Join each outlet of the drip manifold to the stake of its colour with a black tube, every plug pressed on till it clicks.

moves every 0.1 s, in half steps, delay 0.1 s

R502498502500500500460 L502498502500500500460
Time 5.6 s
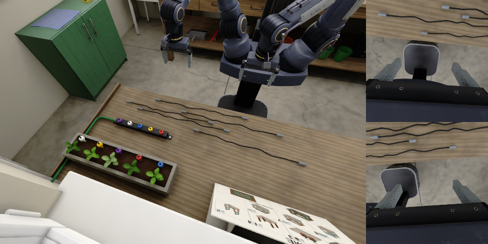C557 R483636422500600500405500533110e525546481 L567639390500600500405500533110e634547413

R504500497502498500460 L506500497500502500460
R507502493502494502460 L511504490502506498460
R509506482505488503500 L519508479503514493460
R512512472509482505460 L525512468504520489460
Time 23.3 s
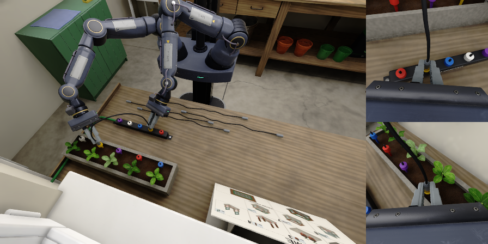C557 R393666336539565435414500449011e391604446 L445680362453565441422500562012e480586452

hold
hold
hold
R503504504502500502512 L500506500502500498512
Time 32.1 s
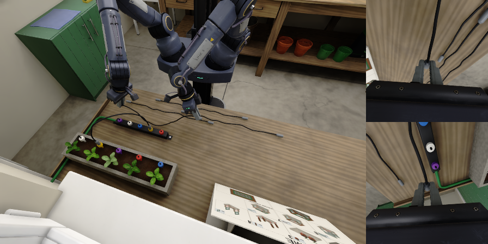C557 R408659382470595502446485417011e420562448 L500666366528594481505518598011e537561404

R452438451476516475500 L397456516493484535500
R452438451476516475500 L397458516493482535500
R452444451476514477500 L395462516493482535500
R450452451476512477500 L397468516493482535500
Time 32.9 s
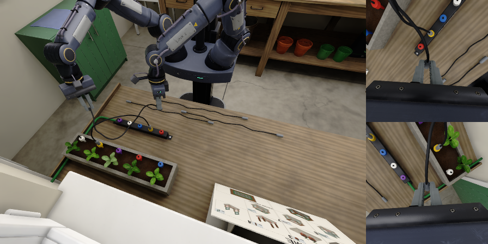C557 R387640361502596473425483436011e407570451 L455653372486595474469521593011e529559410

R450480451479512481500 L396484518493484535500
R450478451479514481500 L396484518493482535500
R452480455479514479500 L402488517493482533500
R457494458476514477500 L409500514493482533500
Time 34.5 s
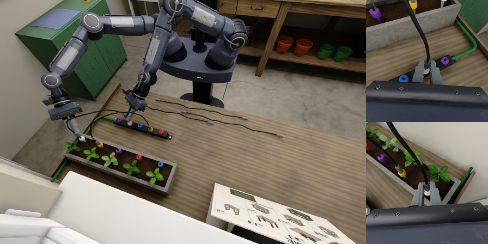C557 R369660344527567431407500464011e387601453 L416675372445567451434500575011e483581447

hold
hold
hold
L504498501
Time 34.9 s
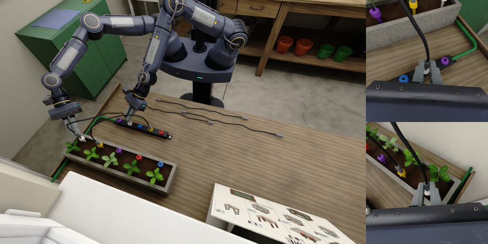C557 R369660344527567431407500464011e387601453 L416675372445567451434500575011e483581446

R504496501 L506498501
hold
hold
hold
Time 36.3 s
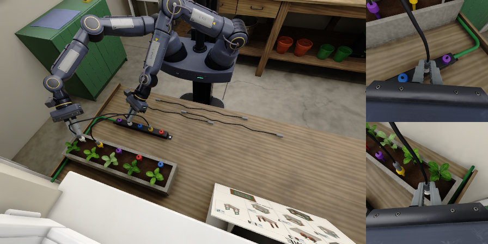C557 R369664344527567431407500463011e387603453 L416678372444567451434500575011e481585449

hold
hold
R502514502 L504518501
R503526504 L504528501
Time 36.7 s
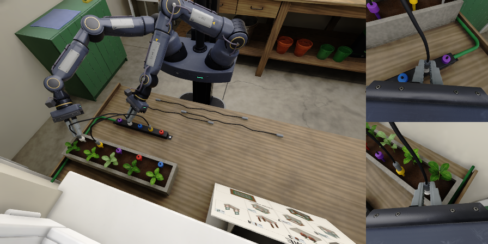C557 R369664344527567431407500463011e387604452 L416679372444566451434500575011e480586450

R503536504 L504540501
R501548504 L505550503
R501548504506500499500 L505550503
R503542504 L507550503
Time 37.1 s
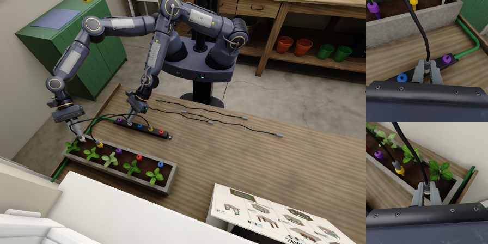C557 R370666344528564429407499463011e386606453 L416680372442564449434500575012e477591453

R502538502 L505540503
R502534502 L505534503
R502520502 L504522501
R502508502 L504510501
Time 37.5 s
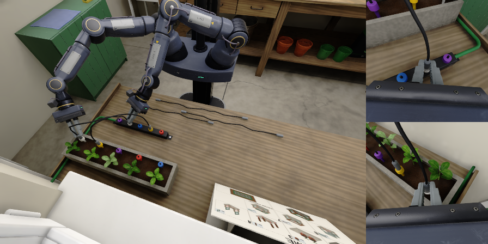C557 R370666344528564429407500463011e386606453 L416680372443564449434500575012e478590452

R502504502 L502508502
L502506502
R502504502
hold
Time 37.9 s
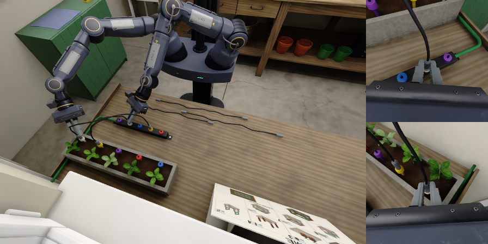C557 R370666344528566431407500463012e386605452 L416680372444566450434500575012e480587449

R502504502502500502512 L502506502502500500512
hold
hold
hold
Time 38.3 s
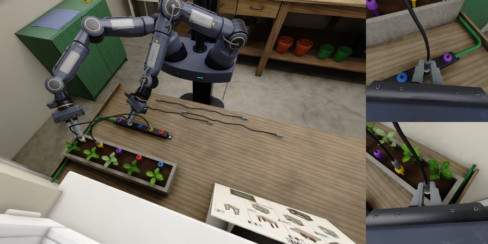C557 R369666344527567431407500463014e387605452 L416680372444566450434500575012e479587449

R504500499500500500500
R504496501
hold
hold
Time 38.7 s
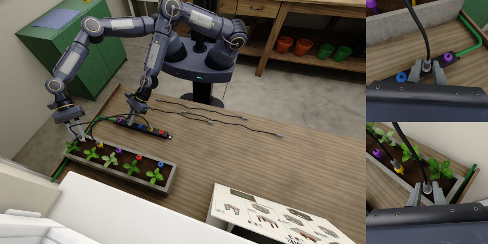C557 R370666344528567431407500463024e387605452 L416681372444567451434500575024e479587449

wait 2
R500492510 L509494507
R497484519 L516486514
R489472534503498504500 L528474524499502496500
R485464549505496505500 L541466530501504492500e528450510
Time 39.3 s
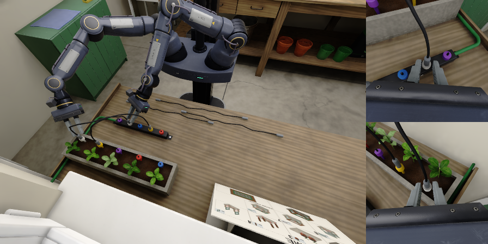C557 R368664348527568432407500463024e386602455 L419679375445568451434500575024e481584452

R478452566509494509500 L560460531502506488500e545428493
R472444579512492512500 L577462526503508481500e564416468
R471438586517490518500 L591472514506512475500e582412427
R471440589520490521500 L604484502506514473500e601418385
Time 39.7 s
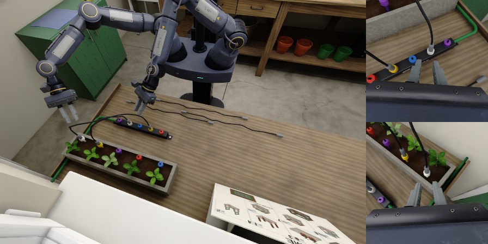C557 R363654361525574437409496459024e386593462 L431672380450574455438506578024e489572451

R483444584521488521500 L612494489506514471500e621434356
R498456575521488521500 L621504483507516469500
R524472563521486521500 L621498473504516471500
R552490549521486521500 L622502475506516471500
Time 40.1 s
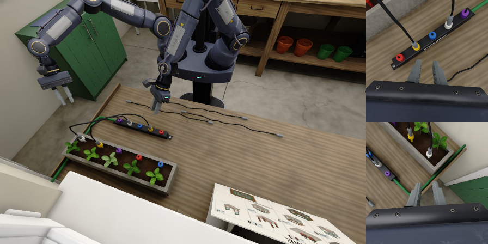C557 R361644379516587453415488449024e393577472 L457671377464586464450515586024e520557420

R578506534521488521500 L620504477506516471500
R597518523521488521500 L618506478506516471500
R606526520521488521500 L620506477506516471500
R610526517521488521500 L620506477507514469500
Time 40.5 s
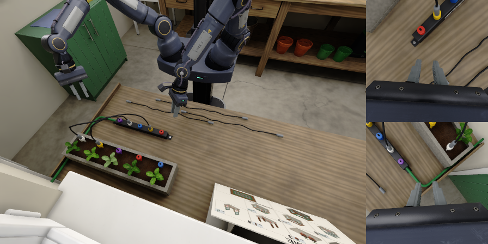C557 R379647385505594468422484439024e402565473 L482672373479593471464520591024e541557408

R608524518520488521500 L618504478506514471500
R608524518519486519500 L618502478506516471500
R608526518521486519500 L622502477505516469500
R606524516521488521500e530490461 L618504478506514471500
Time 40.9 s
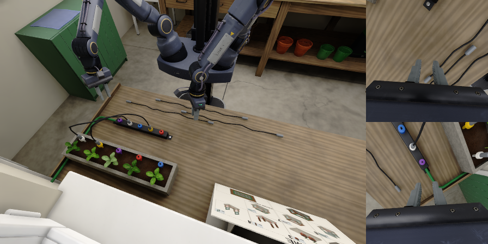C557 R401653389493598481431482430024e411558469 L507673368497597477479522595024e554557406

R610526515521488521500 L620502475505514469500
R609526513521488521500 L622500475505516469500
R604526508521488521500 L618500476504516471500
R608526505521488521500 L622502477506514471500
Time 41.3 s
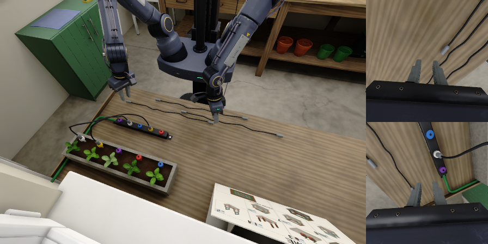C557 R424658391479598495441483421024e419558457 L532674363515597481494521598024e562557407

R606524504521488521500 L618502480506514471500
R608526503521488521500 L620500479505514469500
R608526503520488521500 L620498479503516469500
R604526504519488519500 L616498480504516471500
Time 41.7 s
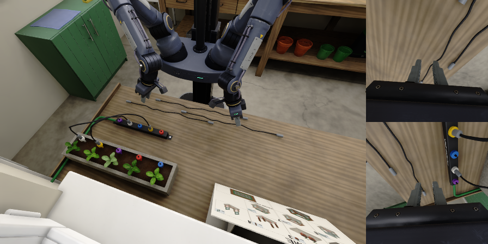C557 R446664392463593507450487414024e432562440 L558674359534592482508516598024e567557407

R604524502521488519500 L616498480506514471500
R608524501521488521500 L620498479505514469500e519514489
R606524502520488521500 L616500480503514469500
R602526504519488519500e598562438 L614500480504514471500
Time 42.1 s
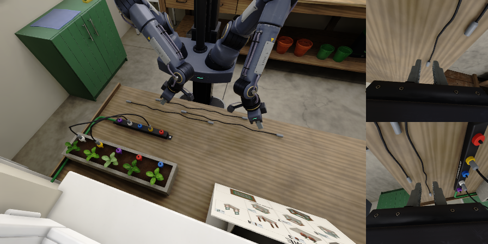C557 R468669392448584516460493409024e452572424 L583674355551584481521508597024e571559405

R591530502519488517500 L600506482504514475500
R579538502516490514500 L589516484505512477500
R559542503512494510500 L563526488501508484500
R537540502507496507500 L540530494500506488500
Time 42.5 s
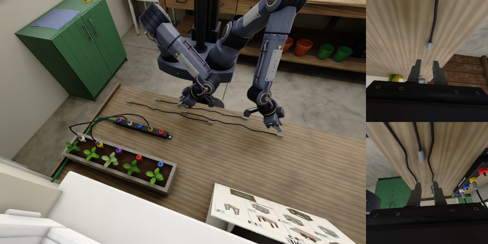C557 R485676393438575522466499406024e470584416 L601678351561576479530501595024e572564400

R516534501 L518528499
R504526501 L506522501
R498514502 L500512502
hold
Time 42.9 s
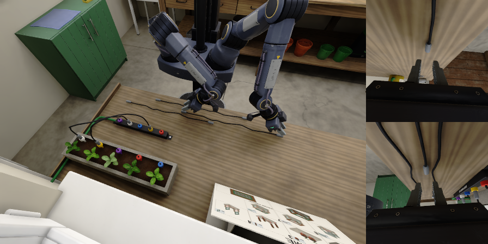C557 R487682392437574522467500405024e474589414 L604683351563574479532500595024e571568396

hold
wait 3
R496500503 L494496503
hold
hold
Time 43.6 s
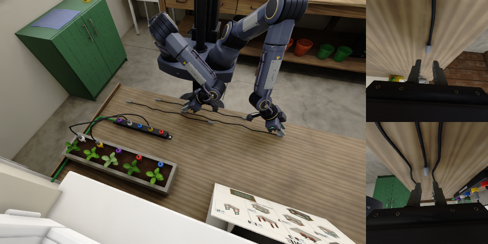C557 R487682393437574522468500405024e474589414 L604683351563574479532500595024e571568396

hold
R498512502 L498510502
R498526502500502500500 L498524502500502500500
R498540502 L500538502502504500500
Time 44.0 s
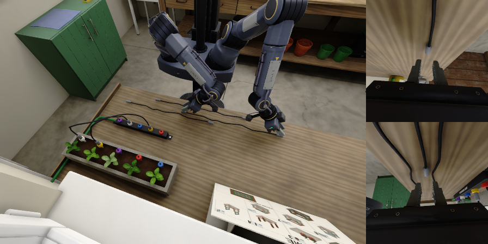C557 R487685393437574522467500406024e474591413 L603685351563574478532500595024e571569395

R498542502 L500542502502504498500
R498536502 L498534502
R498524502 L498524502
R498512502
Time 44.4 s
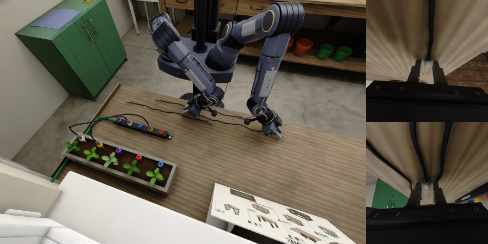C557 R487692393437574523467500406023e476595412 L603692351563574478534499594024e569575390

hold
L498502502
hold
R498508502502500498476 L498502502500500502476
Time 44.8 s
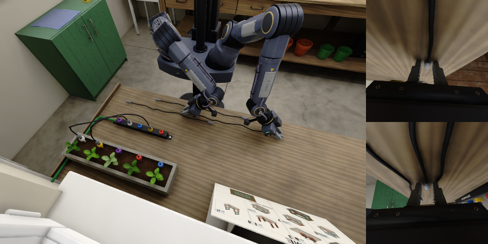C557 R487692393436574522467499406023e476596412 L603692351564574477534500594024e569575389

hold
hold
hold
hold
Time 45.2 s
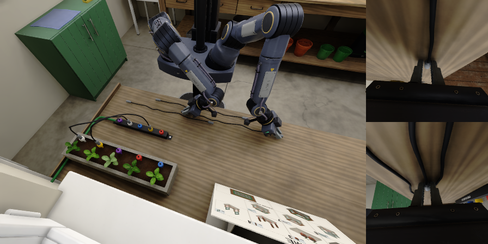C557 R487693392437574523466500406012e476596411 L603692351563574477534500594012e569575390

hold
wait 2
R500492502498500498500 L499492506
R502480502498502498500 L497480507
R502460500495504497500 L488458504501500504500
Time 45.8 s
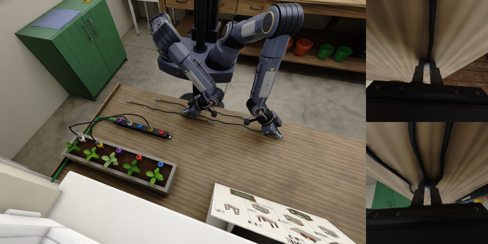C557 R487692392437574523466500406012e476596412 L603692351563574478534500594012e570575390

R498444498493504495500 L476440504501498506500
R490434500491506493500e464450518 L462426502500498510500
R482432499487510492500 L451420500500496512500
R471432498484512490500 L437416498502494516500
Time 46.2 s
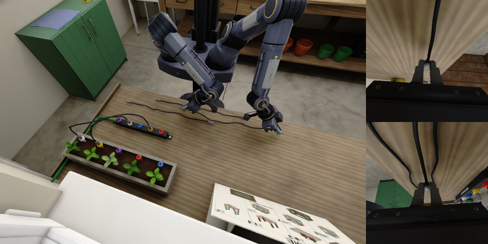C557 R487682392440577521463497407012e471587414 L599681351560577478533501594012e571566398

R463434498482512487500 L426416495503494520500
R459440498482512487500 L422420494501494522500
R457436499482514487500 L420418492501494522500
R457438499482514487500 L420418494501494522500
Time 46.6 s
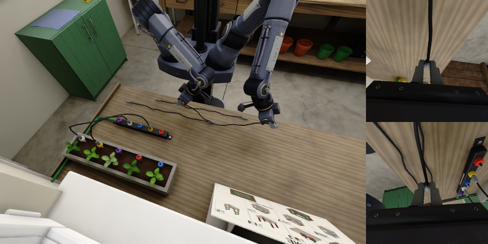C557 R480669391449585516455489411012e459574422 L585664350550585481529504596012e573556410

R457438497482514487500 L420418494501494522500
R459438496480512487500 L422420494503494522500
R457438497480512487500 L420422494503494522500
R455442499482514487500 L416424493501494522500
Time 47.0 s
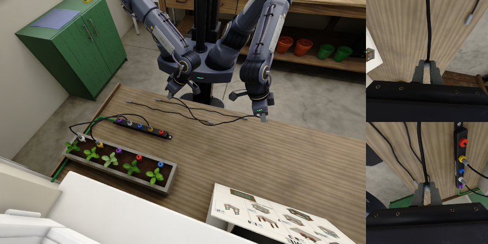C557 R470654390460591507444482419012e445560436 L566645347535592485523507597012e573551419

R453448499482514487500 L410432494501494522500
R451460498482512489500 L406448494501494522500
R445468496482512489500 L397460492502494524500
R441478497484512488500 L391472491502494524500
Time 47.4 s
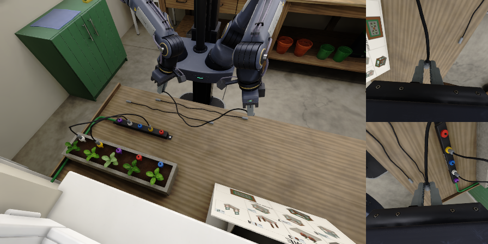C557 R460645389469595498435477427012e436554449 L547633345520597487517510598012e571551418

R439484499484512488500 L387480491502494524500
R439488499482510489500 L385486492501494522500
R439488497482510489500 L383486490502494524500
R437488498484512488500 L381486490502494524500
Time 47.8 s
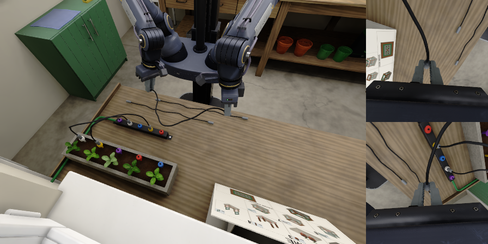C557 R449642388476597490428476435012e430552457 L527629343506599488512511599012e566553413

R439488497484512488500 L385486492502494524500
R441488497482512491500 L387486491502494524500
R439488497482510491500 L385484492502494524500
R439488499484510488500 L387484489502492524500
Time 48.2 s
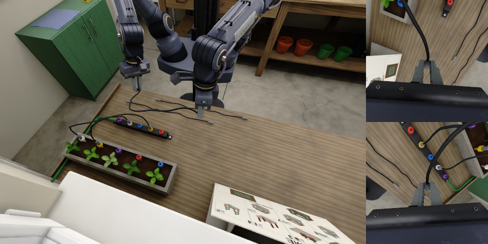C557 R436640387483597480421475444012e426550467 L502626340490599490506511599012e558557406

R437488498484512488500 L383484490502492524500
R439486497484512488500 L383484490500494524500
R441486497484512488500 L387484489500494524500
R439486497482512489500 L387482491502494524500
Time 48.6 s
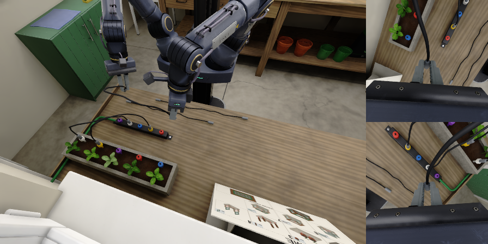C557 R421637385490595469414476455012e423550476 L475623337472595490498510599012e544564399

R439488497482512489500 L385484492502494524500
R443494497482512489500 L389490489502494524500
R449502496482512489500 L393498488500494524500
R461518494482512487500 L405516489500494524500
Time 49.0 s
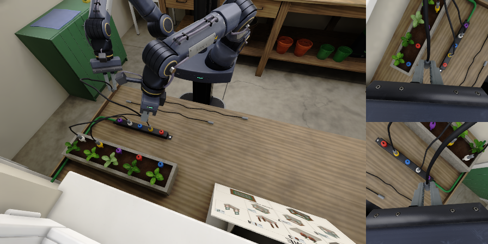C557 R409635384495591458408479466012e420550480 L451620334457590490492507599012e531573394

R470538490480514487500 L416536491502494524500
R482562489477516485500e462524490 L427562489502492524500
R492578487475516484500 L435578488502494524500
R498586488473518482500 L440588489502494524500
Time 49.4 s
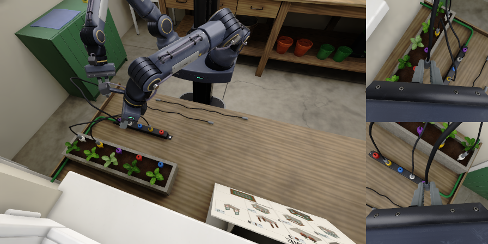C557 R403645382499584446404485478012e413555479 L433630331443581488486505599012e525582390

R500588486473518482500 L444592489501494522500
R500584488475516484500 L450586490501494520500
R500582490480514487500 L456582491501494518500
R501570492484512490500 L467570493500496516500
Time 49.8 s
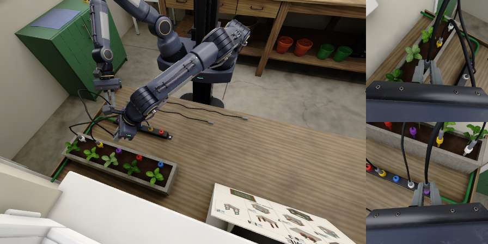C557 R402664379502573431400495492012e400567474 L421649328432572487482501598012e520595385

R503554493489508492500 L477556497500498512500
R502536498493504495500 L490538498499498506500
R502520500 L496522501
R502508502
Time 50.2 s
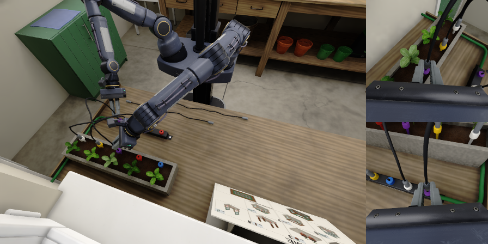C557 R402675378502568426400500497012e393576472 L416659327427567485480500598012e519602384

hold
hold
hold
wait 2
R504496499 L507500503
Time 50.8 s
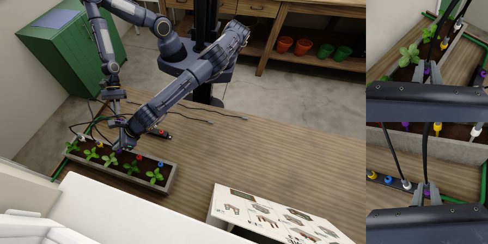C557 R402675378502568426400500497012e393576472 L416660327428567485480500598012e519602384

hold
hold
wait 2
R504502501 L502500502
R504506501498500500500 L502504500500500502500
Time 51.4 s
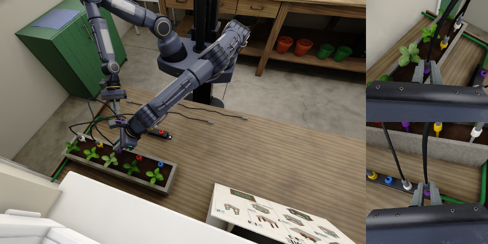C557 R402675377502568426400500497012e393576471 L416660328428567485480500598012e519602383

R502512502 L502510500
R502514502 L504512499
R502514502 L504514501
R502512502 L504512501
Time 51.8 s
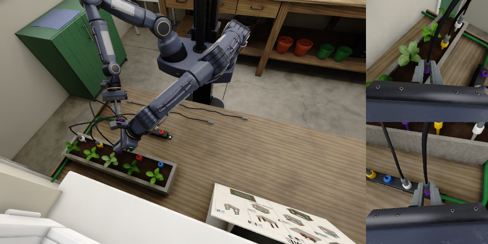C557 R403678377502567426400500497012e391579471 L416663327427567485480500598012e519604383

R502508502 L502508502
hold
L502506502
hold
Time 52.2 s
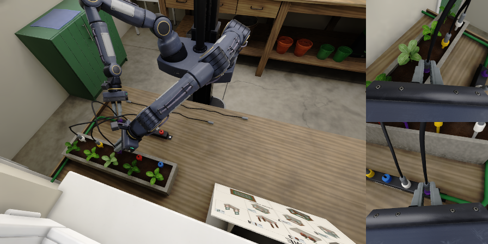C557 R403679378502566425400500497012e391580470 L417663327427566485480500598012e520605383

R502506502 L502508502
R502512502 L502518502
R502522502 L502530502
R502530502 L504542501
R502536502 L504554501
R502534502 L504558501
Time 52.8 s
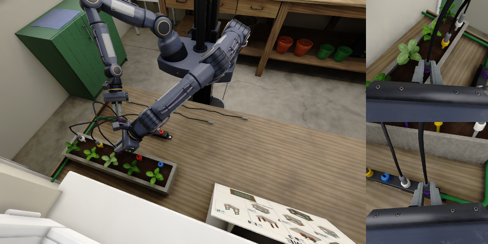C557 R403681378501565424400499497012e389583470 L417664327425564484480500598012e521606382

hold
L504552501
R502526502 L502536502
R502518502 L502522502
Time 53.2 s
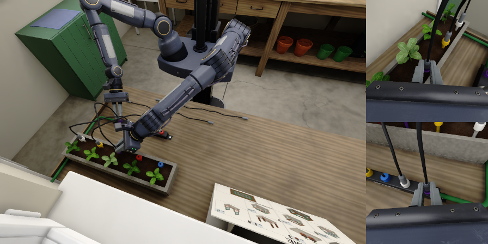C557 R403681378501564423400499497012e388584470 L417666327424563484480500598012e521607381

R502508502 L502508502
R502506502 L502504502
hold
hold
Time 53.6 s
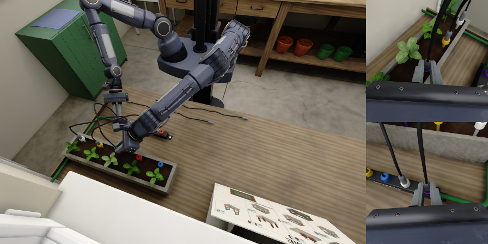C557 R403681378502566425400500497012e390582470 L417666327426566485480500598012e520606382

R502506502504500499512 L502504500500500498512
hold
hold
hold
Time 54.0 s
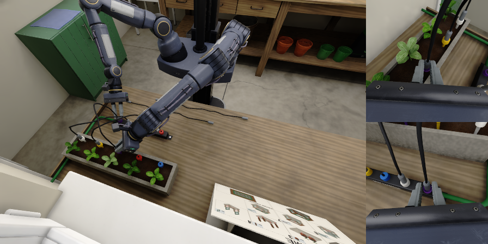C557 R403682378502567426400500497024e390582470 L417666327427566485480500598012e520606382

hold
hold
hold
hold
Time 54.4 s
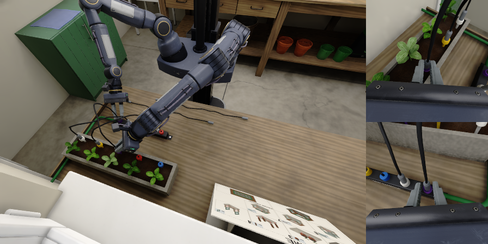C557 R403682378502567426400500497024e390581469 L417666327427567485480500598024e519606382

hold
R502498502 L503496504
hold
hold
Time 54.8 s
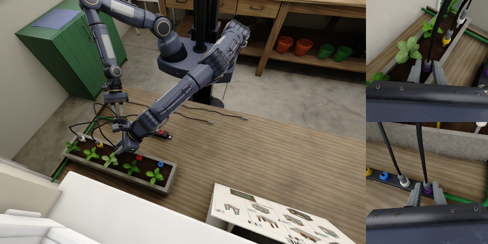C557 R403682378502567426400500497024e390581469 L416666327427567485480500598024e519606382

hold
R501494508 L509494503
R503488518 L519488505
R502480528502498502500 L531482507500502498500
R501474534505496505500 L544478509501502494500
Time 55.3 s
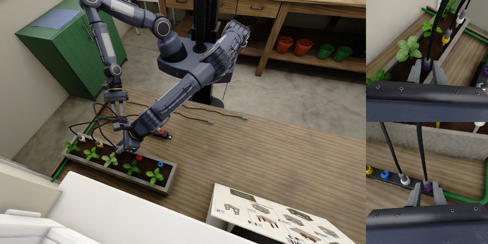C557 R402680381502568426400500497024e391579473 L419664328428567485480500598024e523602382

R502474538511492508500 L558476509500504488500e540460498
R502474538516488512500 L569476514499504482500
R503478534521486515500 L575480515498506476500
R501484530525484518500 L577484514498508472500
